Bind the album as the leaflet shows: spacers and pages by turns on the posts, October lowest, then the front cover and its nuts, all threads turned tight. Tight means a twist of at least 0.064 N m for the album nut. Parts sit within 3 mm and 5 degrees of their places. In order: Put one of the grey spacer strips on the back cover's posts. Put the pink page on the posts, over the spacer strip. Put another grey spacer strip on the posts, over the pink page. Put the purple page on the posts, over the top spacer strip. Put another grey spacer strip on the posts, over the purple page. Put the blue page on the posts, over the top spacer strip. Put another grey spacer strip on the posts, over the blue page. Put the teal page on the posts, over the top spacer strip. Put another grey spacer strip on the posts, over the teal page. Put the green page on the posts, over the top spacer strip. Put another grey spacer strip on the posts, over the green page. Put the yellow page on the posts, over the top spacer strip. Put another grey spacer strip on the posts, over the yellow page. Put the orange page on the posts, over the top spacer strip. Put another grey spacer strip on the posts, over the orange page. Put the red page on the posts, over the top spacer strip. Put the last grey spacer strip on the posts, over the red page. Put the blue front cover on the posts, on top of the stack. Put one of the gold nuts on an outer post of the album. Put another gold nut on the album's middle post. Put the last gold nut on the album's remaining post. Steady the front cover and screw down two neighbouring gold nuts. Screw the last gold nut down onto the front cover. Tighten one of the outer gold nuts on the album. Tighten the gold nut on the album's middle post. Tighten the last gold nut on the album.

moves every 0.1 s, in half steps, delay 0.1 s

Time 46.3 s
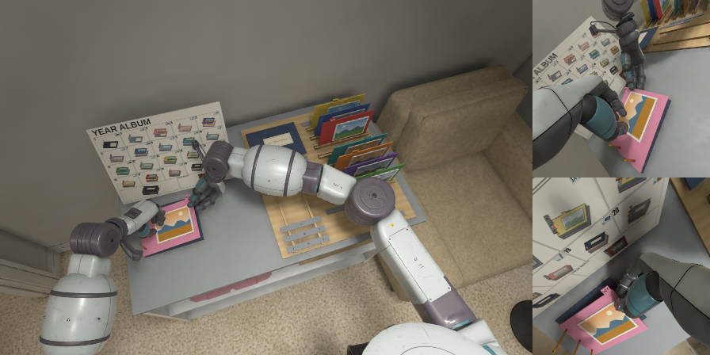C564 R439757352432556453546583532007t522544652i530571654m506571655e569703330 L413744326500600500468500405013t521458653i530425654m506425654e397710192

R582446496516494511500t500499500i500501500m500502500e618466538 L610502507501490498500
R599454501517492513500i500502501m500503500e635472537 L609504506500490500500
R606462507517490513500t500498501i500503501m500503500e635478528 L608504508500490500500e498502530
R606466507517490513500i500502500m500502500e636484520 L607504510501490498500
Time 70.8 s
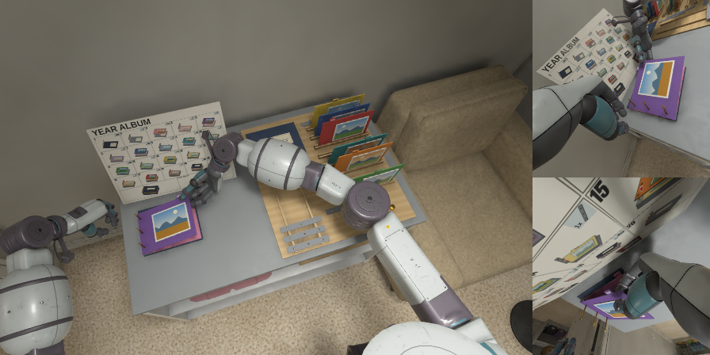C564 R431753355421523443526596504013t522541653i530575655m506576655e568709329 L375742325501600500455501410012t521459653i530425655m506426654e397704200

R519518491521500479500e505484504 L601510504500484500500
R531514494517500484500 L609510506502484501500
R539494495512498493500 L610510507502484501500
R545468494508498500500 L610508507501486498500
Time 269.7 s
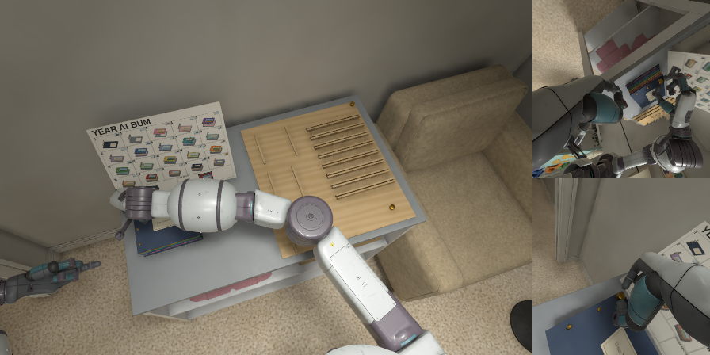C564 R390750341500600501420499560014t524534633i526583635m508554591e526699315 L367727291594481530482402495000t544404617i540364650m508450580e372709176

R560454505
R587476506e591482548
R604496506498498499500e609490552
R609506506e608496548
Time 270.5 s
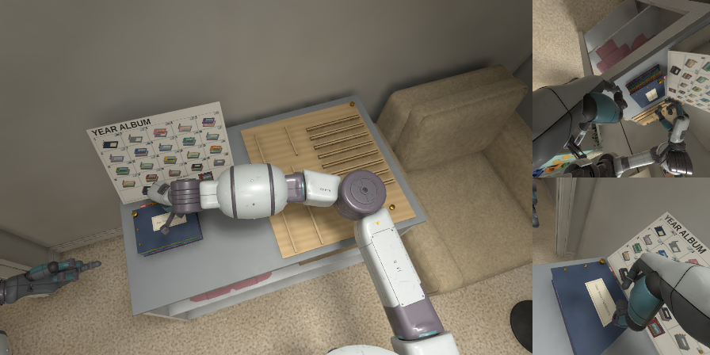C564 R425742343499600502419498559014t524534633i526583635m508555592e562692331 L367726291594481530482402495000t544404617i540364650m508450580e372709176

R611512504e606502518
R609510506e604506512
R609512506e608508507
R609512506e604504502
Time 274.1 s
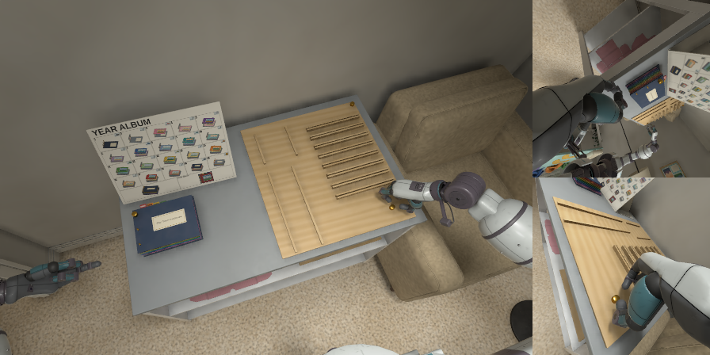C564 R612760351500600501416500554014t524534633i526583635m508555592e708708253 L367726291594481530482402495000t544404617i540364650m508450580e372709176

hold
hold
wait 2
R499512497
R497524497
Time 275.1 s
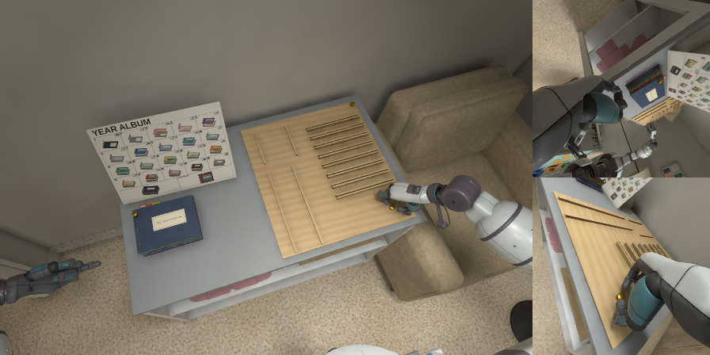C564 R611765350500600500416500554014t524534633i526583635m508555592e708708253 L367726291594481530482402495000t544404617i540364650m508450580e372709176

R500508500
hold
hold
R500502500t500503500i500497500
R500504500t500504500i500495500
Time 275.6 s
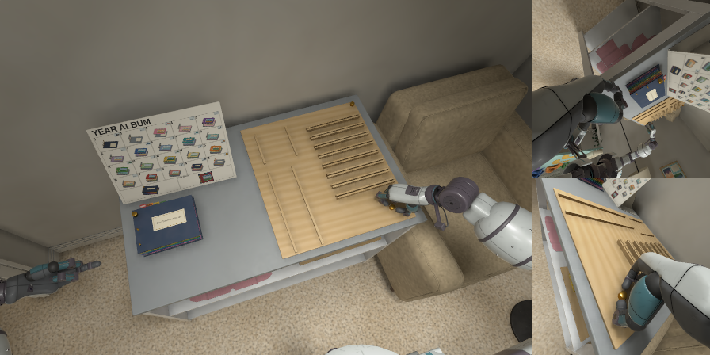C564 R611767350500600501416500554014t524534633i526582635m508555592e708708253 L367726291594481530482402495000t544404617i540364650m508450580e372709176

hold
Rt500503500i500495501
Ri500496501
Ri500495501
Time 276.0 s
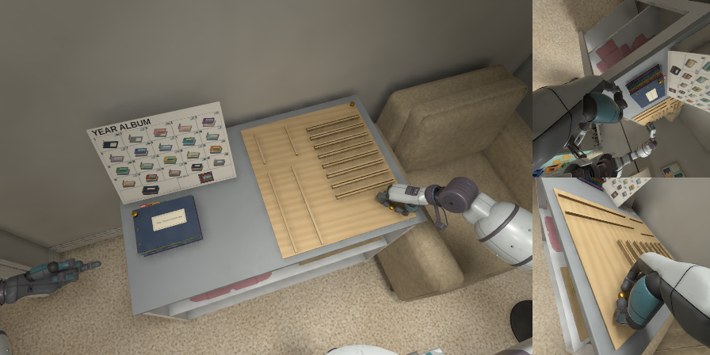C564 R611768350500600501416500554007t524538634i526577635m508555592e708708253 L367726291594481530482402495000t544404617i540364650m508450580e372709176

Rt500502500i501495500
Rt500500499i500499499
Rt500502498i500498498m500500498
Rt501504498i501497498m500499496
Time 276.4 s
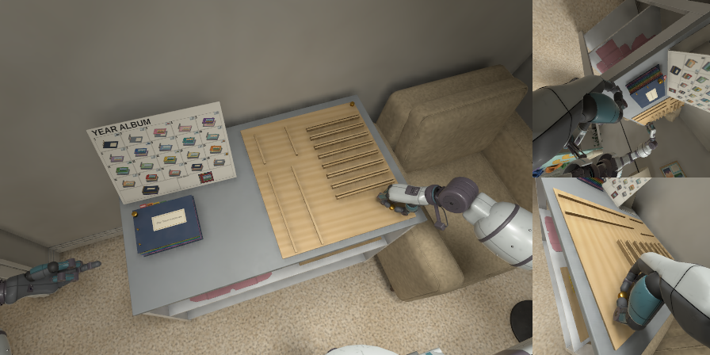C564 R611768350500600501416500554005t524539633i527574635m508555592e708708253 L367726291594481530482402495000t544404617i540364650m508450580e372709176

Rt501505498
Ri501495499m500500496
Rt500505499m500500496
Rm500500496
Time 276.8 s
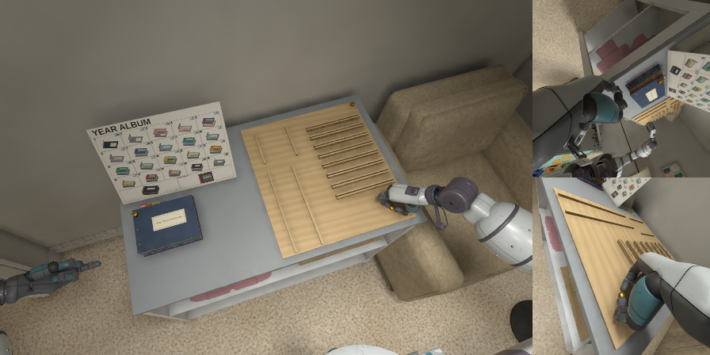C564 R611768350500600501416500554004t524540633i527573635m509554587e708708253 L367726291594481530482402495000t544404617i540364650m508450580e372709176

Rm500500496
R500498500t501505498m500500496
R500482500
R496462499m500500497
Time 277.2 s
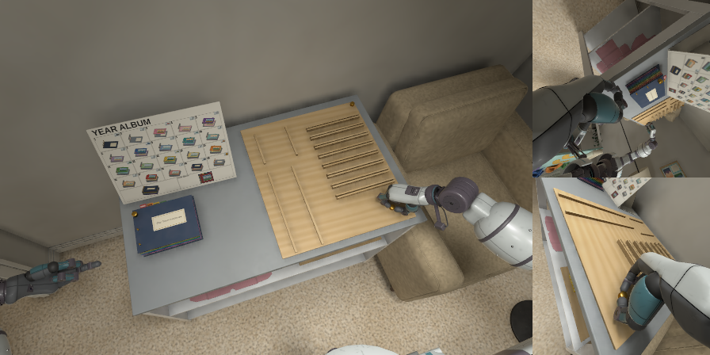C564 R611767350500600500416500554004t524540633i527573635m509554582e708708253 L367726291594481530482402495000t544404617i540364650m508450580e372709176

R470450495
R440452495500498500500m500501498
R413466494500496500500
R397480490
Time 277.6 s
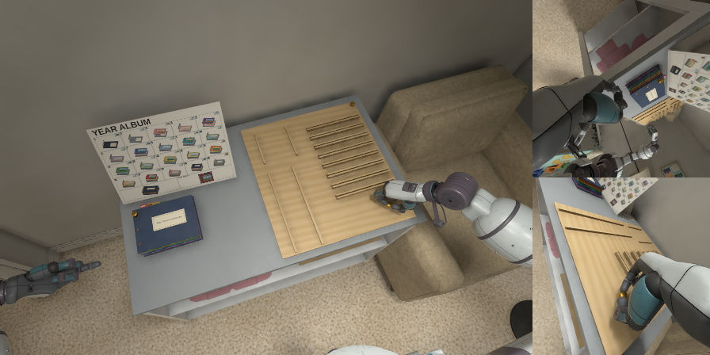C564 R603758349500600501415500553004t524540633i527573635m509555580e707708256 L367726291594481530482402495000t544404617i540364650m508450580e372709176

R391488490500498500500
R391490490
R392492488499496502500e459498579
R392492488e454494579
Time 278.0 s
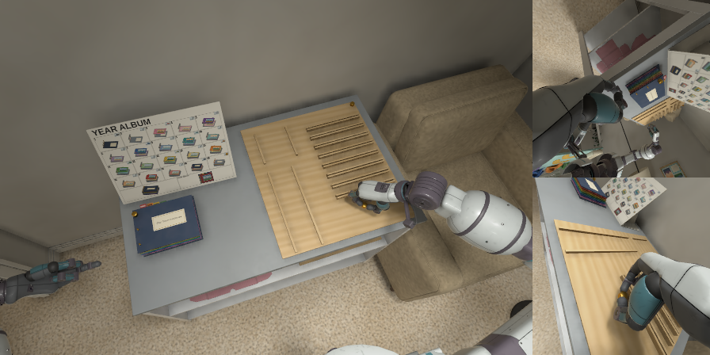C564 R580755347501600500415500552004t524540633i527573635m509555579e699709273 L367726291594481530482402495000t544404617i540364650m508450580e372709176

R391492490
R392494488502498501500
R392492488502496501500
R392492488e430498581
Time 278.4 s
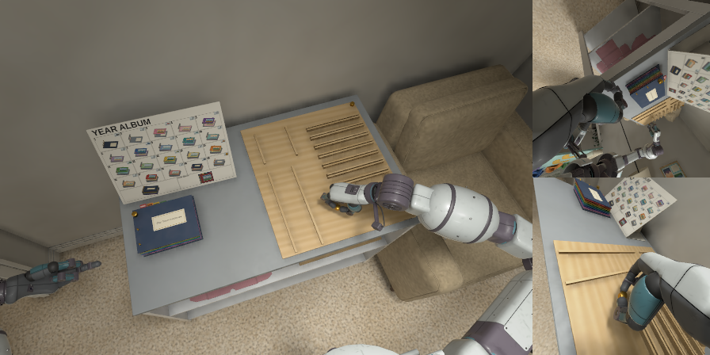C564 R557753345501600501414500550004t524540633i527573635m509555579e688708290 L367726291594481530482402495000t544404617i540364650m508450580e372709176

R392492488499498502500e423490578
R392492488
R392492488502496501500
R392494488502496501500
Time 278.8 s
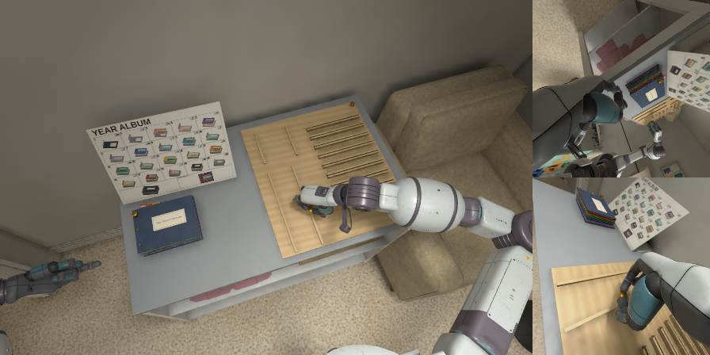C564 R534752343501600500413500549004t524540633i527573635m509555579e671707308 L367726291594481530482402495000t544404617i540364650m508450580e372709176

R392494488e409494563
R392494488499498502500e402488558
R393492489e402490552
R393490489502498501500e402496547
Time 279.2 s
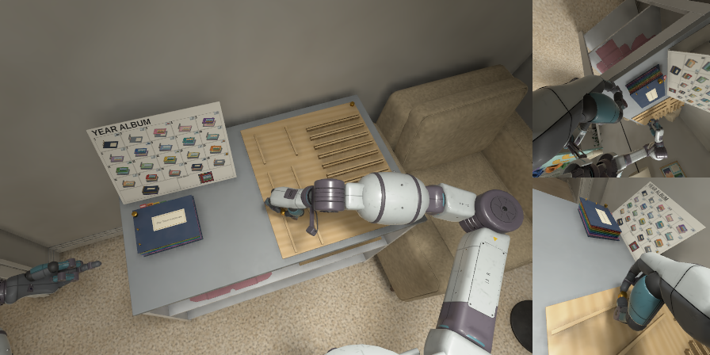C564 R511751340501600500412501547004t524540633i527573635m509555579e651706322 L367726291594481530482402495000t544404617i540364650m508450580e372709176

R393492489502496501500e398494541
R392492488e397494537
R392492488501498503500e397494531
R392494488501498503500e393492525
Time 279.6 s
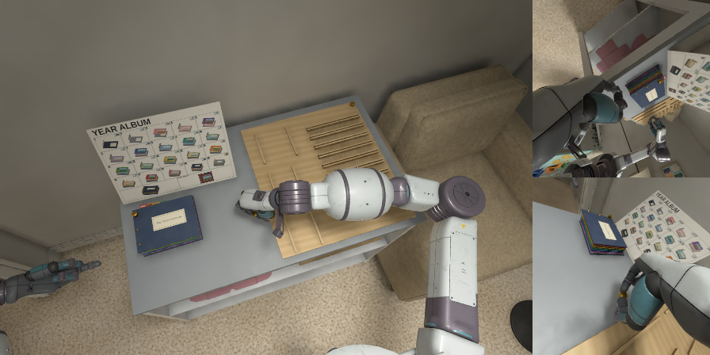C564 R488749338501600500411501546004t524540633i527573635m509555579e628705331 L367726291594481530482402495000t544404617i540364650m508450580e372709176

R393492491e395492519
R393492489502498501500e395494515
R393494489502496501500t502505498i501494497m500501499e397492509
R392494488e394494504
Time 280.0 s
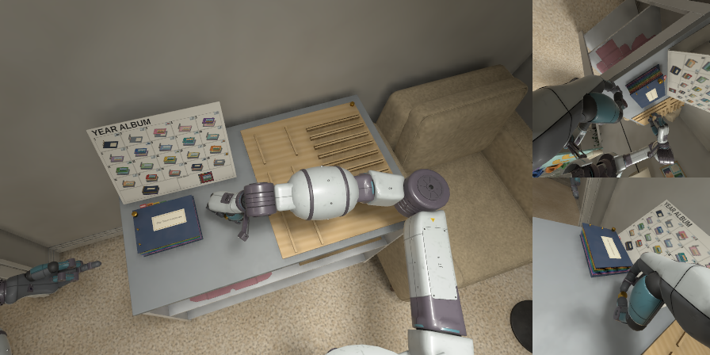C564 R465747336501600500410501544004t524540633i527573635m509555579e605703336 L367726291594481530482402495000t544404617i540364650m508450580e372709176

R393492489501498503500e398494499
R393492489501498503500e396496494
R393490491e393494489
R391492490501498503500e397494484
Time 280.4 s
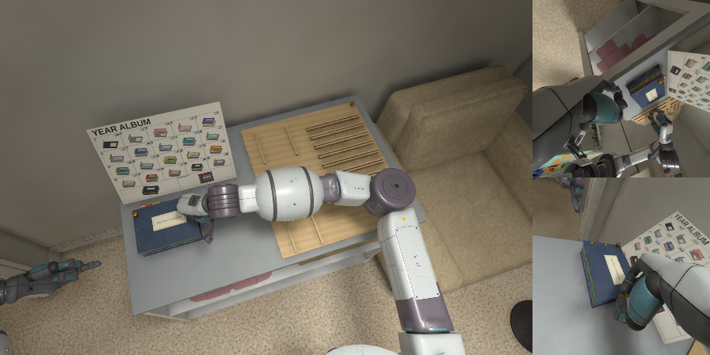C564 R441746333501600500409501543004t525540633i527573635m509556578e582701335 L367726291594481530482402495000t544404617i540364650m508450580e372709176

R393494491e395496479
R393494489502498501500e397500473
R393496489502498501500e401500468
R395498491501496503500e400498464
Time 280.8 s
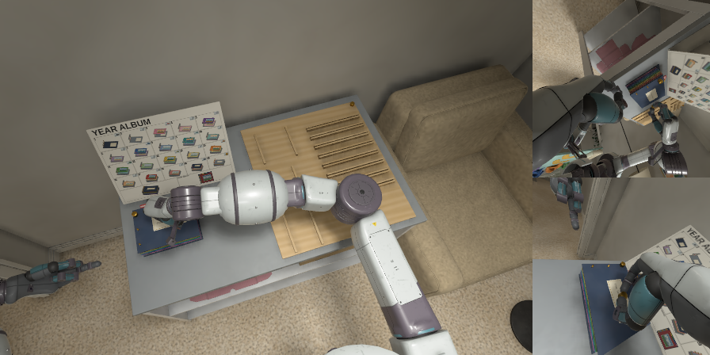C564 R418744331501600500409501541004t525540633i527573635m509556578e559700331 L367726291594481530482402495000t544404617i540364650m508450580e372709176

R398500493e402500460
R407506492e409504458
R430518494503498503500
R458526498
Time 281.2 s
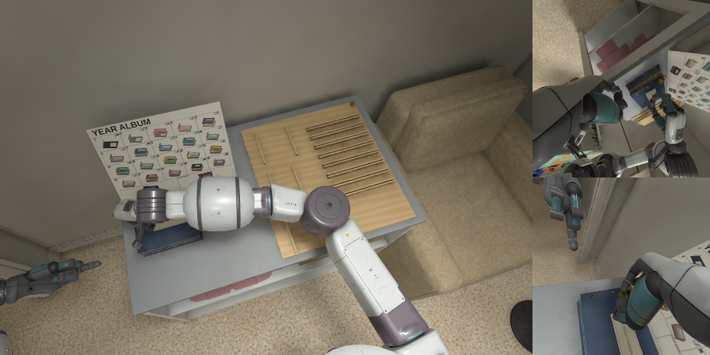C564 R397745329501600500408501539004t525540633i527573635m509556578e537700322 L367726291594481530482402495000t544404617i540364650m508450580e372709176

R484528503
R497522503t500505499i500495498
Rt500503500i500497499m500500501
Rt500502500m500499502
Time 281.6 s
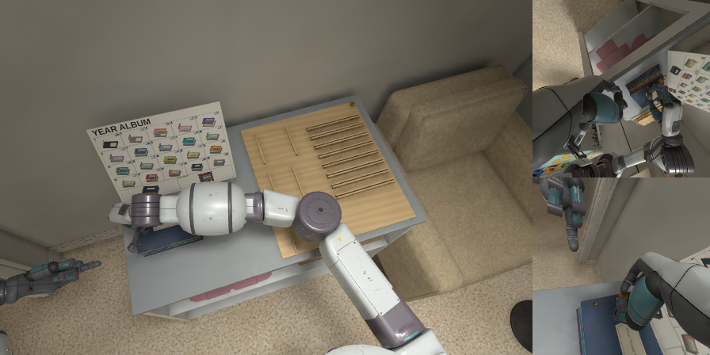C564 R394750329500600501408500539004t525540633i527573635m509556578e532704319 L367726291594481530482402495000t544404617i540364650m508450580e372709176

Rm500499503
Rt500503499m500499503
Rm500499503
hold
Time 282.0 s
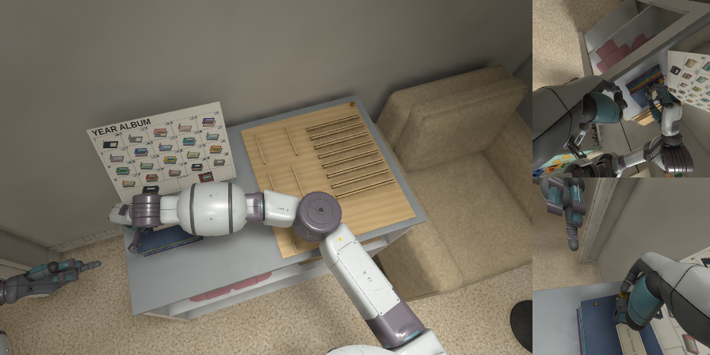C564 R394750329500600501408499539004t525539634i527573635m509555582e533704319 L367726291594481530482402495000t544404617i540364650m508450580e372709176

hold
R499506497
R498510495
R497510497
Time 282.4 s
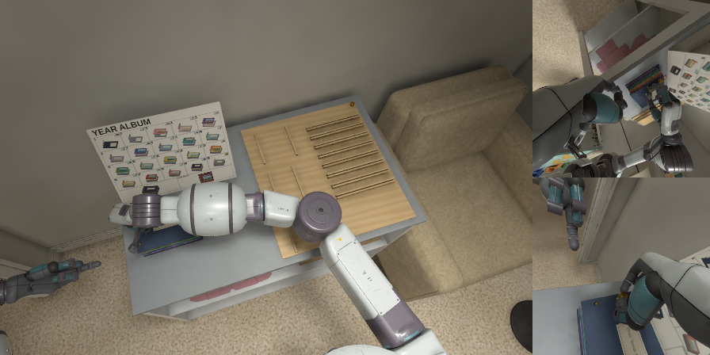C564 R393751329500600501408499539004t524539634i527573635m509554583e533704319 L367726291594481530482402495000t544404617i540364650m508450580e372709176

R500506500
R502504501
R500504500
R500506500
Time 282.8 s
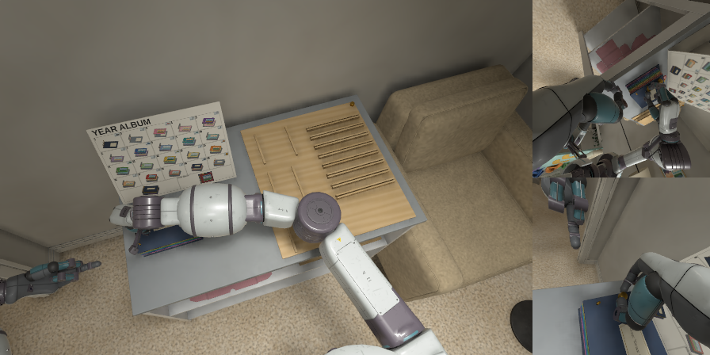C564 R393752328500600501408499539004t524539634i527573635m509554583e532705319 L367726291594481530482402495000t544404617i540364650m508450580e372709176

R500506500500502500500
R500502500500514500500
R500500500500526500500e493482495
R500500500500532500500
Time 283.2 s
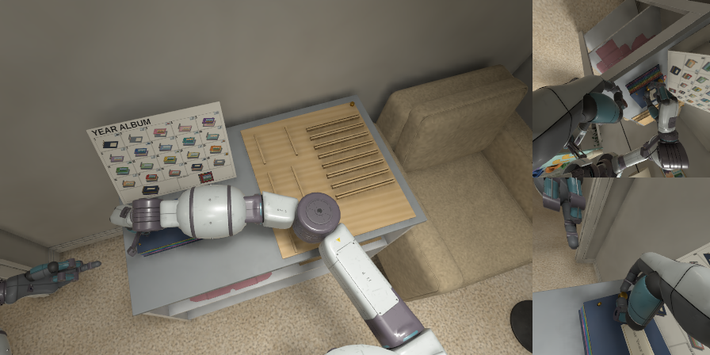C564 R393753328500600501411499545004t524539634i527573635m509554583e532705319 L367726291594481530482402495000t544404617i540364650m508450580e372709176

R500500500500530500500
R500500500500518500500
hold
hold
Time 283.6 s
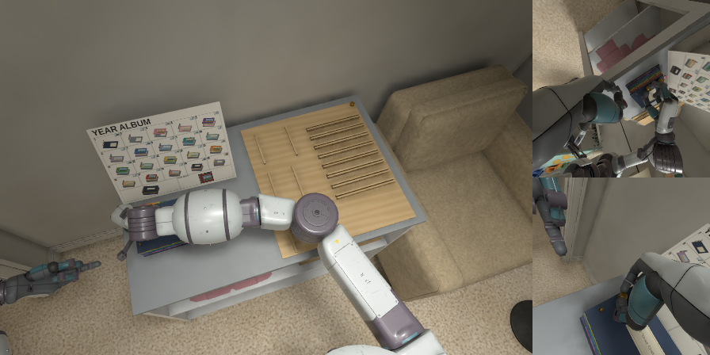C564 R393753328499600501420499560004t524539634i527573635m509554583e530703318 L367726291594481530482402495000t544404617i540364650m508450580e372709176

Ri500498499
Rt500501500i500499500
Rt500499500i500501500
hold
Rt500499500i500501500
Rt500499500i500501500
Rt500496500i499503500
Rt500493499i499508499m500500503
Rt500495500i499508500m500500506
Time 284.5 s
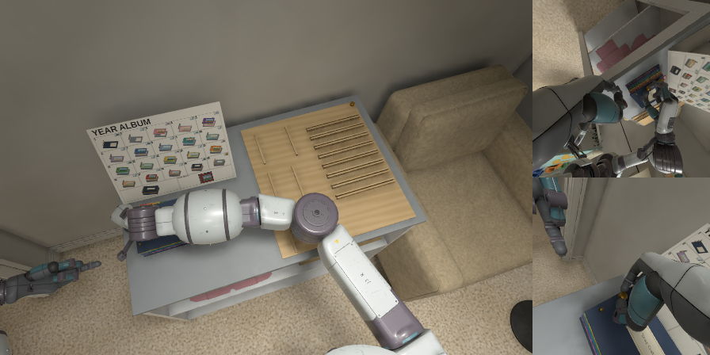C564 R393753328500600501420499560009t524536634i526576636m509554583e530702318 L367726291594481530482402495000t544404617i540364650m508450580e372709176

Rt500499500m500500507
R500496500m500500506
R500478500
R504458499500502500500m500500502
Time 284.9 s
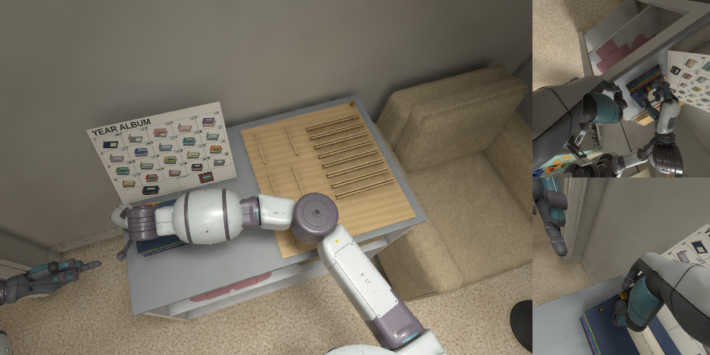C564 R393752328500600501420499560015t524533634i526583635m508554591e530702318 L367726291594481530482402495000t544404617i540364650m508450580e372709176

R525446507500510500500e516462508
R550446516500516500500e540456519
R573464533500520500500e559472530
R591488548498522499500e578486537
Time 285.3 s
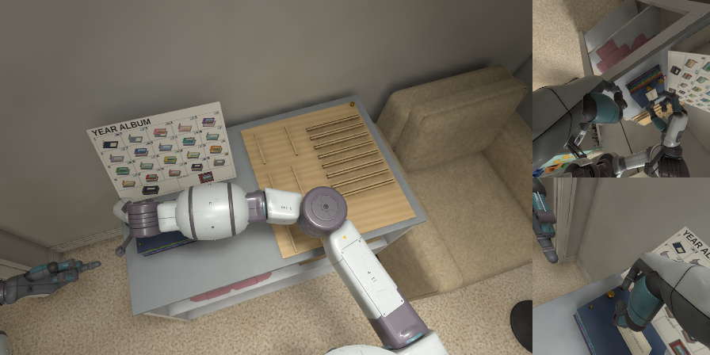C564 R400741330499600502425498566015t524533634i526583635m508554592e534696320 L367726291594481530482402495000t544404617i540364650m508450580e372709176

R598506557498522499500e582496538
R598508557498520499500e583496535
R599512555499520497500e585502531
R599510555499520497500e584498526
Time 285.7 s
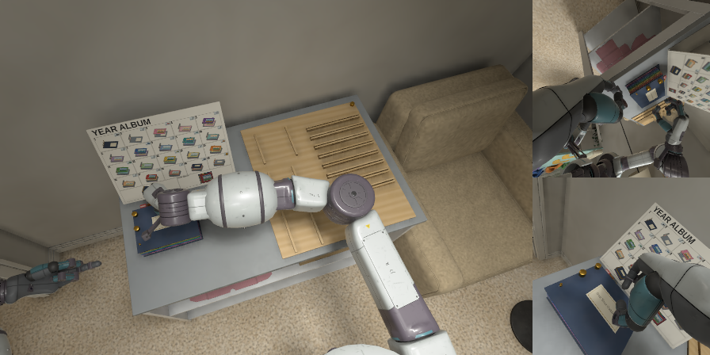C564 R421742342499600501436498577015t524533634i526583635m508554593e552694328 L367726291594481530482402495000t544404617i540364650m508450580e372709176

R599512555499520497500
R598510557499520497500
R599512555499522497500e579504516
R599512555499522497500e581498512
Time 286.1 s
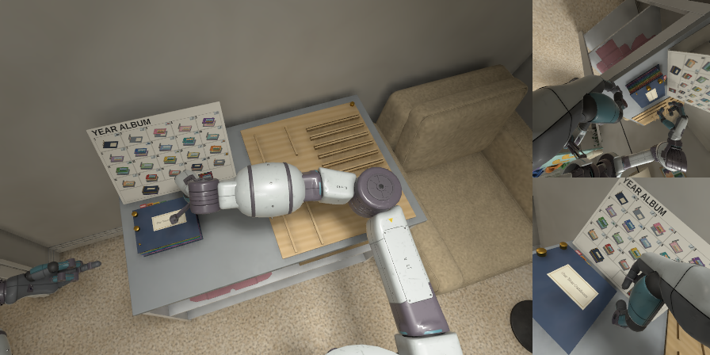C564 R442744353499600501448499586015t524533634i526583635m508554593e570695333 L367726291594481530482402495000t544404617i540364650m508450580e372709176

R599510555501520498500e578496509
R598510557501520498500e576502507
R598510557499520497500e575504504
R599512555499520497500e574506501
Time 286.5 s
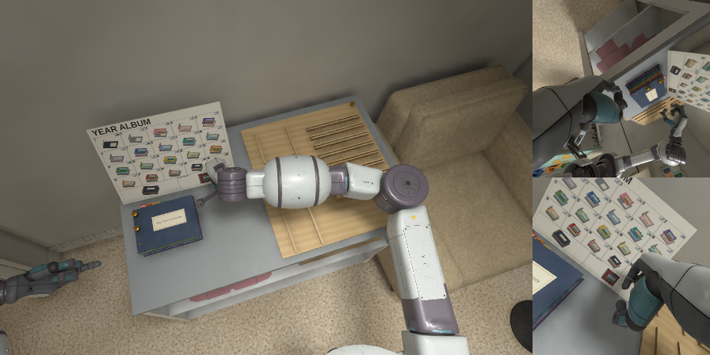C564 R463746365500600501462499593015t524533634i526583635m508554593e587695335 L367726291594481530482402495000t544404617i540364650m508450580e372709176

R598510557501520498500e573504499
R597510556500520500500e572504496
R596510558500520500500e568506495 L500500500
R595508560501520498500e562504493
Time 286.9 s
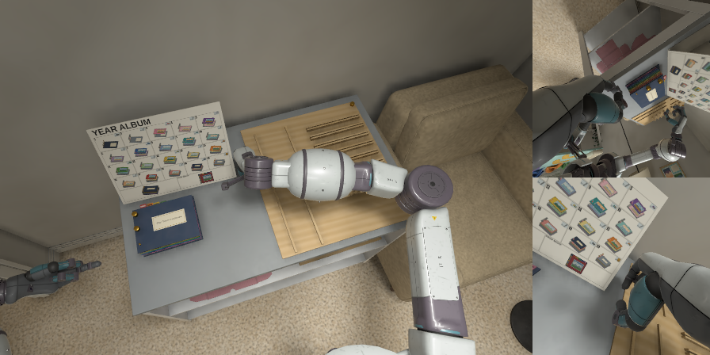C564 R484748377500600501477499597015t524533634i526583635m508554593e604696335 L367726291594481530482402495000t544404617i540364650m508450580e372709176

R592510563499522497500e558504491
R591510565500522500500e552504491
R591512567500520500500e550506491
R590508569501520498500e544504490
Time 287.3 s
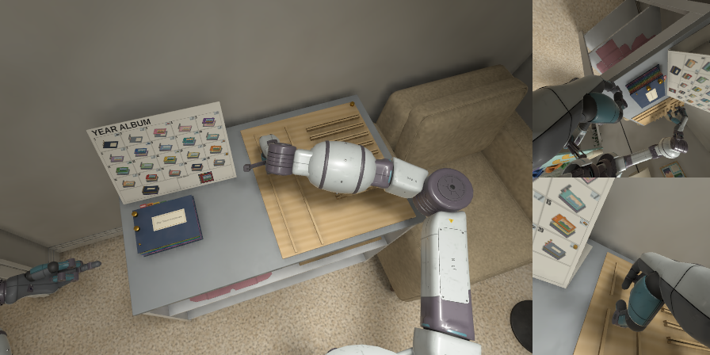C564 R504750391500600501492499600015t524533634i526583635m508554593e617697333 L367726291594481530482402495000t544404617i540364650m508450580e372709176

R587508570501520498500e539508491
R587510572501522498500e535508491
R586510574500522500500e531508492
R584510573500520500500e526506492
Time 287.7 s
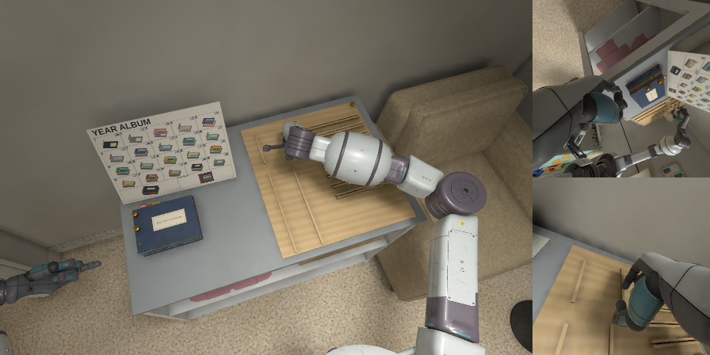C564 R523752406501600500507499600015t524533634i526583635m508554593e626699331 L367726291594481530482402495000t544404617i540364650m508450580e372709176

R584510573503520499500e522504493
R584510573503520499500e517508495
R583510575502522501500e509508499
R583512575500522500500e504508499
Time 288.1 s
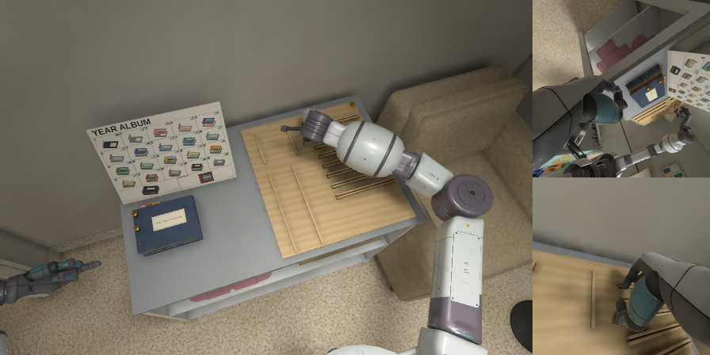C564 R541754422500600501522499598015t524533634i526583635m508554593e630700330 L367726291594481530482402495000t544404617i540364650m508450580e372709176

R583510575501520498500e500504500
R583510575503520499500e497506501
R583510575503520499500e493508502
R584510573503520499500e485510507
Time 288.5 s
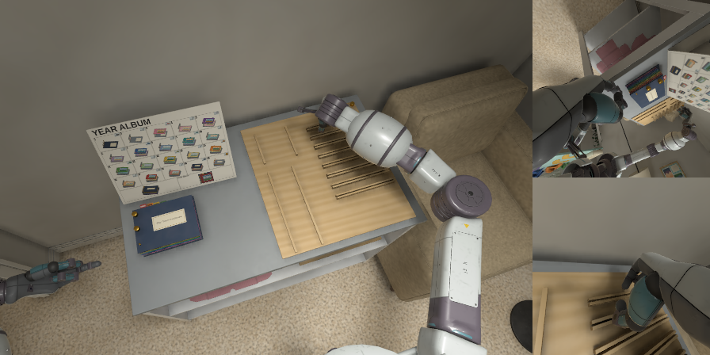C564 R559756438500600500537500593015t524533634i526583635m508554593e631702330 L367726291594481530482402495000t544404617i540364650m508450580e372709176

R583508575503522499500e479510505
R581510574502522501500e469506508
R580510572503520499500
R577510569503518499500
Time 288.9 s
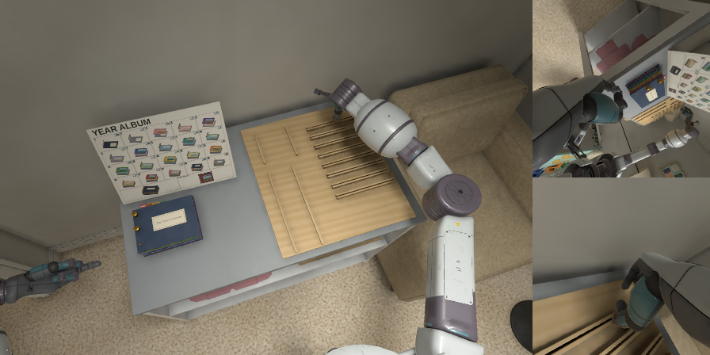C564 R577758454500600500551501586015t524533634i526583635m508554593e626704332 L367726291594481530482402495000t544404617i540364650m508450580e372709176

R562510557503516499500
R547506545503512499500
R531504531503508497500
R518502519503506497500
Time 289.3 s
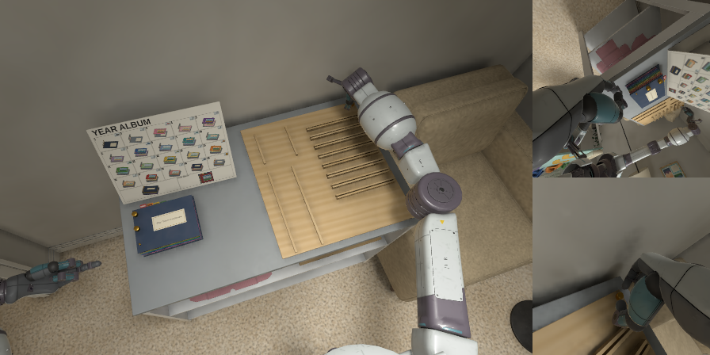C564 R590760465499600500560501580015t524533634i526583635m508554593e615706334 L367726291594481530482402495000t544404617i540364650m508450580e372709176

R507500511
hold
hold
R498500499
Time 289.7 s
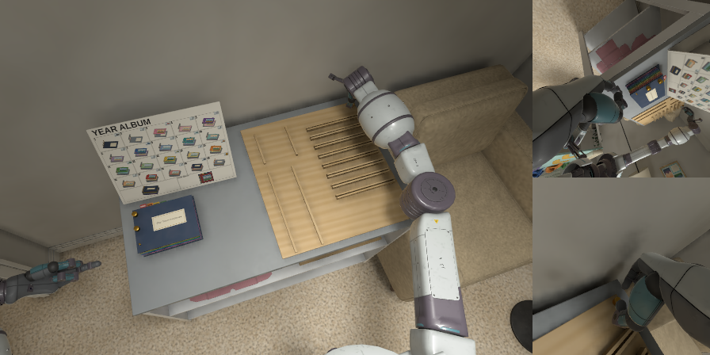C564 R592760467500600501561499579015t524533634i526583635m508554593e611707335 L367726291594481530482402495000t544404617i540364650m508450580e372709176

R498500499500500500500
hold
hold
R501510496
R501520492
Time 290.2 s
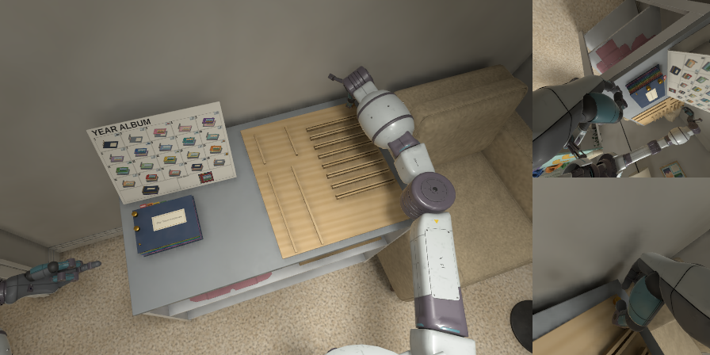C564 R591760467500600501561499579015t524533634i526583635m508554593e611707335 L367726291594481530482402495000t544404617i540364650m508450580e372709176

R500526494
R501524498
R498522499
R498516499
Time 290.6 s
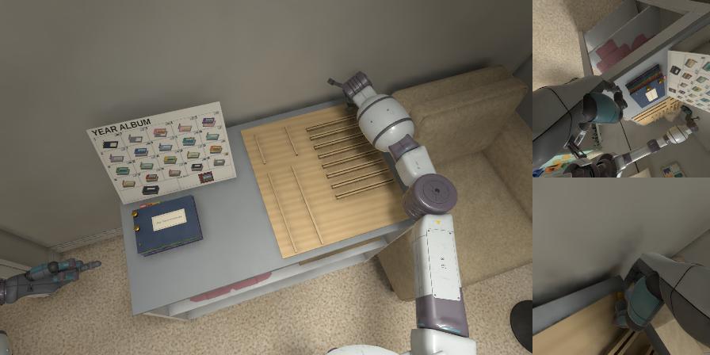C564 R592765466500600501561499579015t524533634i526583635m508554593e613709335 L367726291594481530482402495000t544404617i540364650m508450580e372709176

R500508500
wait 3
Rt500503499i500497500
Rt500505499i500495500
Rt500504500
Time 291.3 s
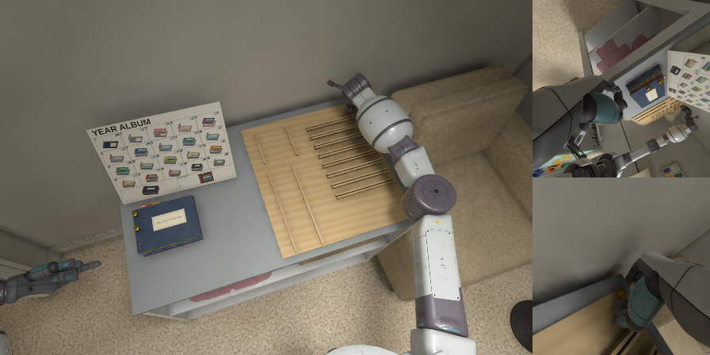C564 R592766466500600501561499579014t524534633i526582635m508554593e613710335 L367726291594481530482402495000t544404617i540364650m508450580e372709176

Rt500503500i500496500
Ri500496500
Rt500502500i500496501
Rt500502500i500496501
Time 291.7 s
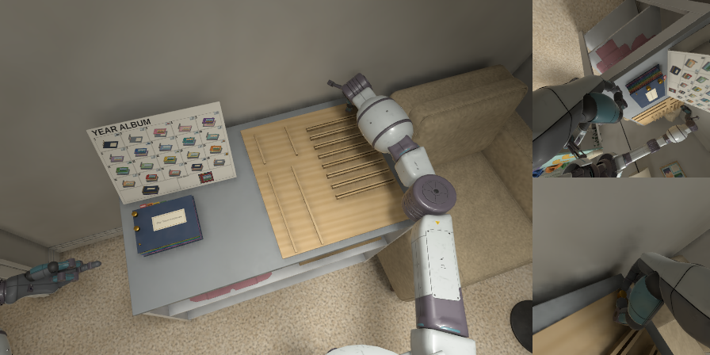C564 R592766466500600501561499579007t524538633i526577635m509554593e614710335 L367726291594481530482402495000t544404617i540364650m508450580e372709176

Rt500499500i500501500
Rt500501499i500499499
Rt501503498i501497498m500500497
Rt501505498i501496498m500499496
